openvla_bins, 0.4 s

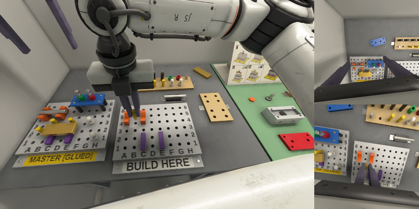R -73 24 364, 0 62 79, 100 -6 4, 13. L -333 -181 358, 0 63 78, 98 -16 13, 128. Base. Head -12 51. Camera 1253, 0 -63 -78

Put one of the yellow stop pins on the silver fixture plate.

125 169 122 128 128 128 0 128 128 128 128 128 128 255 128 128 128 128 128
